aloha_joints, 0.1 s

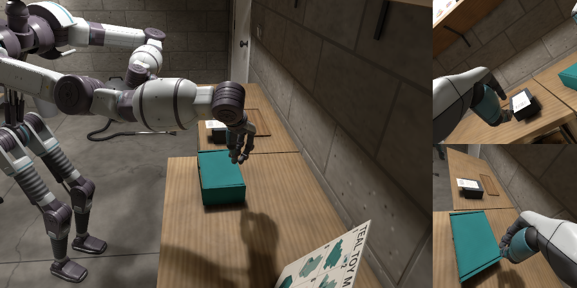R joints 97 8 -24 24 55 -86 -60, 973 -168 1036, -9 -6 -99, 43 90 -9, 0, tips 21 50 152, 31 64 154, 6 64 154. L joints 92 53 -92 131 3 -98 98, 675 203 1030, 49 19 -85, -79 -31 -53, 15, tips 21 -33 153, 23 -83 155, 9 -54 93. Torso joints 501. Base. Camera 1114 -966 1568, -22 83 -51, 97 26 1
[1.603, 0.917, -1.605, 2.286, 0.055, -1.716, 1.718, 0.13, 0.021, -0.033, 0.153, 0.023, -0.083, 0.155, 0.009, -0.054, 0.093, 1.691, 0.144, -0.415, 0.415, 0.952, -1.499, -1.054, 0.00, 0.021, 0.050, 0.152, 0.031, 0.064, 0.154, 0.006, 0.064, 0.154, 0.501, 0.000, 0.000, 0.000]

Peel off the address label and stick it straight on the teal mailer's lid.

[1.548, 0.868, -1.699, 2.248, -0.221, -1.768, 1.777, 0.12, 0.021, -0.032, 0.153, 0.023, -0.082, 0.155, 0.009, -0.054, 0.093, 1.692, 0.144, -0.415, 0.418, 0.952, -1.501, -1.052, 0.00, 0.021, 0.053, 0.152, 0.030, 0.062, 0.154, 0.006, 0.063, 0.153, 0.500, 0.000, 0.000, 0.000]
